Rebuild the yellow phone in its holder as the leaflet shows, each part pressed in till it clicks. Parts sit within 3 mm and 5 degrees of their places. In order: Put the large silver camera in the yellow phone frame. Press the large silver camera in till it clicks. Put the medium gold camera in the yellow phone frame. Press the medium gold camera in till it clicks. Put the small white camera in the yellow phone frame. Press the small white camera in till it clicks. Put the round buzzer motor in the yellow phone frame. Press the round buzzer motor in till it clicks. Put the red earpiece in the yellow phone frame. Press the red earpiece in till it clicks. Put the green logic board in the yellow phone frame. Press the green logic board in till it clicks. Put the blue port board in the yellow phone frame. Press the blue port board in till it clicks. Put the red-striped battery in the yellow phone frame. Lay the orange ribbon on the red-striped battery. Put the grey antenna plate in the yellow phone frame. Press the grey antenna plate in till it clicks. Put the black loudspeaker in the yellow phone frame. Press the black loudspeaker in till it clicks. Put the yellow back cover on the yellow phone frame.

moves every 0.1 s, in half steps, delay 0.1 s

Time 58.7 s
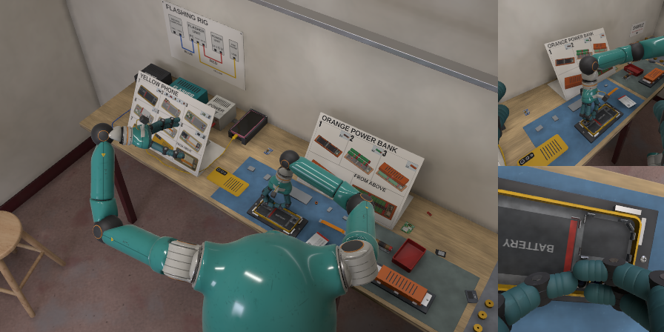C549 R514900540474595485411482542000t500489630i512502628m488510631e585850500 L435800536594529519519504402126t500575645i512426647m488426647e381838475

R500510500
R500510500
R500500500
hold
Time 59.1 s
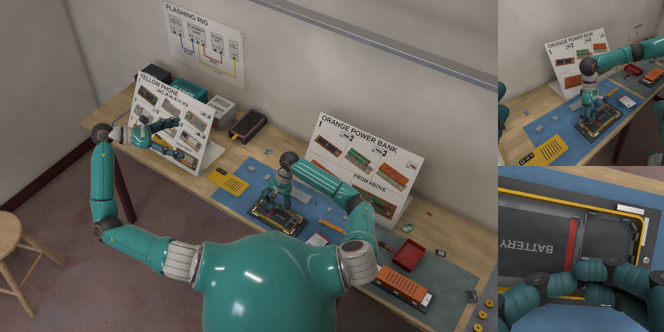C549 R514901540474595486411482542000t500488630i512502628m488509630e585851500 L435800536594529519519504402126t500575645i512426647m488426647e381838475

hold
hold
hold
hold
